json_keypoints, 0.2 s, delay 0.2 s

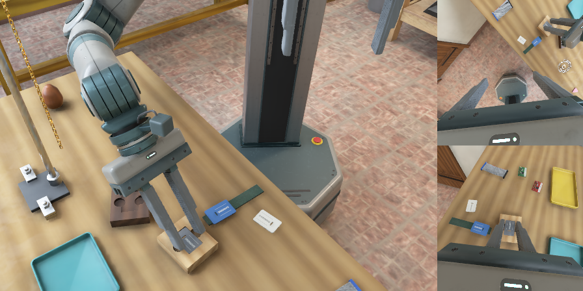R 770 -292 41, 43 41 -81, 68 -73 -1, 32. L 599 -63 290, 0 0 -100, 0 -100 0, 128. Camera 1134 -248 616, -70 2 -71, 2 100 0
{"right": {"points": [718.1, -340.8, 137.2, 752.2, -272.9, 40.7, 787.7, -311.2, 40.4]}, "left": {"points": [599.7, -63.7, 409.7, 599.5, -137.4, 289.5, 599.4, 10.6, 289.8]}}

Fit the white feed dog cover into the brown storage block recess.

{"right": {"points": [718.2, -340.6, 140.8, 752.3, -272.8, 44.3, 787.8, -311.1, 44.0]}, "left": {"points": [599.5, -63.5, 409.7, 599.5, -137.4, 289.6, 599.3, 10.6, 289.8]}}
